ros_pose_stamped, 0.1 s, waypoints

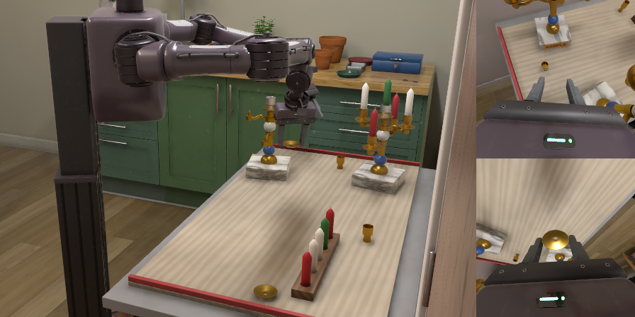R 502 -17 217, 0 26 -97, -100 0 0, 54. L 673 321 192, 35 -52 -78, -83 -56 0, 44. Base. Camera 101 -1523 729, 15 93 -34, 99 -16 1
right_pose: {position: {x: 0.5020, y: -0.0170, z: 0.2172}, orientation: {x: -0.702, y: 0.700, z: 0.092, w: 0.092}}
right_gripper: {position: 0.0537}
left_pose: {position: {x: 0.6731, y: 0.3209, z: 0.1919}, orientation: {x: 0.832, y: -0.443, z: 0.295, w: 0.158}}
left_gripper: {position: 0.0439}
base: {forward: 0.0000, left: 0.0000, turn_left: 0.000}

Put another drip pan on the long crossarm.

right_pose: {position: {x: 0.4888, y: 0.0345, z: 0.2205}, orientation: {x: -0.714, y: 0.689, z: 0.094, w: 0.090}}
right_gripper: {position: 0.0438}
left_pose: {position: {x: 0.6731, y: 0.3201, z: 0.1918}, orientation: {x: 0.827, y: -0.449, z: 0.298, w: 0.160}}
base: {forward: 0.0005, left: 0.0009, turn_left: 0.000}
